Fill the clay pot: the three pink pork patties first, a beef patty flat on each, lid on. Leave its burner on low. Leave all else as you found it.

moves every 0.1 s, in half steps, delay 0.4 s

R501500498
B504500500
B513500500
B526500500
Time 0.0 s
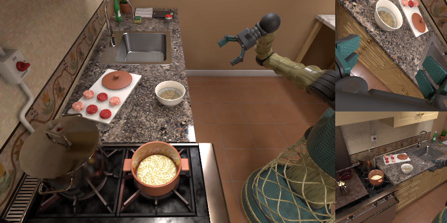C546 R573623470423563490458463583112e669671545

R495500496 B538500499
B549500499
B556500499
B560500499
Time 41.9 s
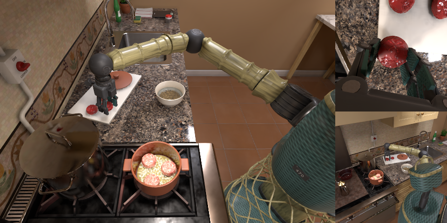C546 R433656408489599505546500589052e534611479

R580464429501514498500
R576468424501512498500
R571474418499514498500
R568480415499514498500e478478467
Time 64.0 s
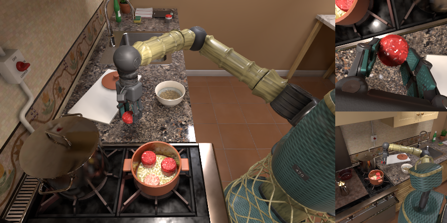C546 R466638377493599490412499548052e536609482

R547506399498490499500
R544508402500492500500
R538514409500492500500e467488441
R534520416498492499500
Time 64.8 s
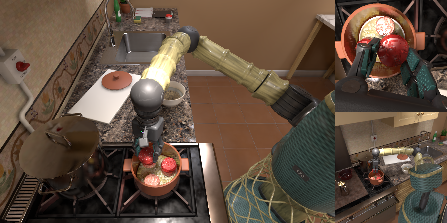C546 R486640335496599489407500535052e522599459

hold
hold
hold
R502500499
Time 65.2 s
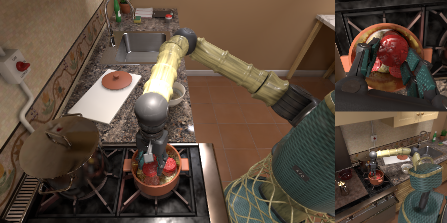C546 R489643328496599489406500534052e519599452

R501508498
R500522494
R500538492
R500554492
R500556494
R501544496
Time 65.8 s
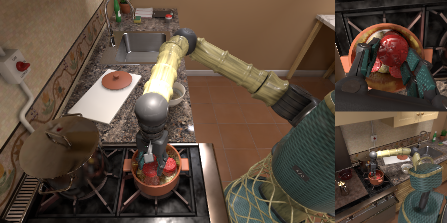C546 R489644328496599488406500534052e519599452

R502534499e496516501
R502528499e496518501
R500520500500500500509
hold
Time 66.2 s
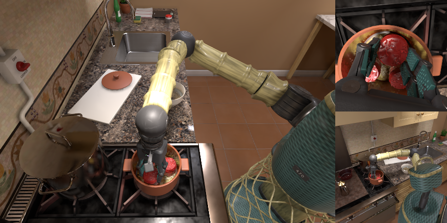C546 R489654327496599488406500534052e518602451

hold
hold
R501500498
hold
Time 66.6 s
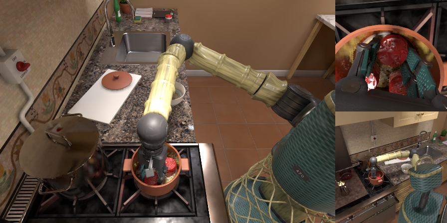C546 R489661326496599488406500534053e517605451

hold
hold
hold
R500500500
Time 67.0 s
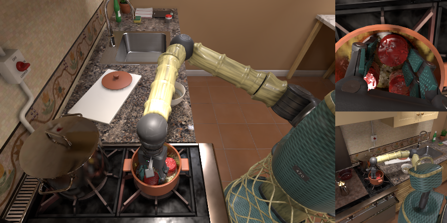C546 R489661326496599488406500534061e517606451

R499502504
R498502506
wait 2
R502496499
R502486501
R500472500
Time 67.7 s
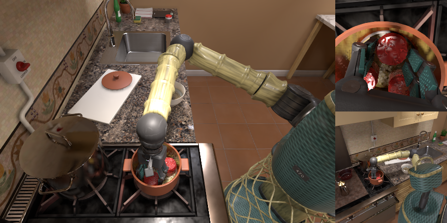C546 R488661327496599488406500534061e517606452

R500454500
R502438499
R504432501
R503436505
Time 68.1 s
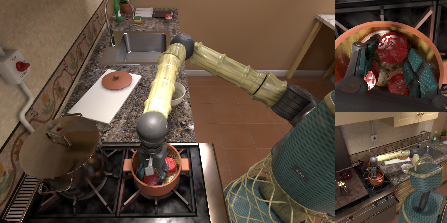C546 R489659327496599488406500534061e517605452

R503450505e504486501
R501466502e502494501
R500484500
hold
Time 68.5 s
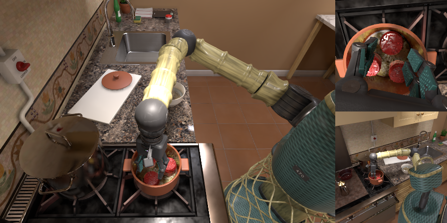C546 R489646328496599488406500534061e519600452

hold
hold
R496498515499504502500
R486498535499508504500
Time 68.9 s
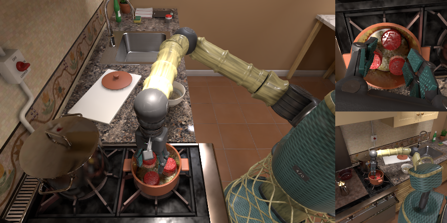C546 R489640329496599488406500534061e519598452

R476494564496516505500
R468494583496522507500
R465494594495524509500
R464494598495524509500e542532574
R464496598496526507500
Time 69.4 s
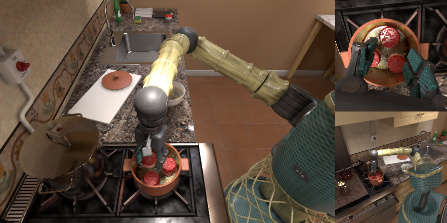C546 R488640332495599488407499537061e521599455

R462498597498526508500
R462500599497526510500
R462500597495526509500
R462502597495526509500
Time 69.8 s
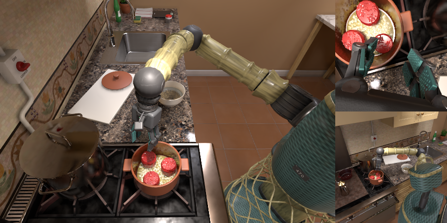C546 R480639352486598486415496552061e530604472

R462504597497526510500
R462506597497528510500
R464506600495528509500
R464506600495528509500
